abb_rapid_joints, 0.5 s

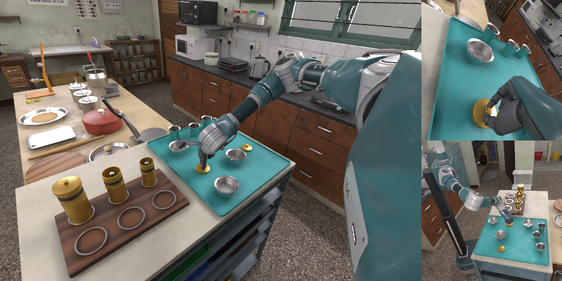R joints 75 59 -115 109 -147 77 -54, 474 -313 31, 0 0 -100, 57 -82 0, 3, tips 15 33 124, 16 58 125, 6 43 71, -10 41 64, -21 39 58. Torso joints 840. Base. Camera 207 234 559, 33 -76 -56, -90 -43 5
MoveAbsJ [75.2,59.4,-114.6,108.8,-146.8,77.0,-53.7], vmax, fine, tool0;
g_MoveTo 2.9;
Set_thumb [14.9,32.8,124.1];
Set_index [16.2,58.0,125.0];
Set_middle [6.5,43.2,71.3];
Set_ring [-9.5,40.7,63.8];
Set_little [-20.9,38.9,57.5];
Set_torso [839.6];
Set_base [0.0,0.0,0.0];

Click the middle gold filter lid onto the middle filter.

MoveAbsJ [85.8,63.9,-113.4,117.1,-140.2,81.8,-61.5], vmax, fine, tool0;
g_MoveTo 0.0;
Set_thumb [15.9,43.6,121.3];
Set_index [16.9,48.3,122.3];
Set_middle [6.5,43.4,66.7];
Set_ring [-10.4,40.6,59.1];
Set_little [-19.9,38.9,54.5];
Set_torso [835.4];
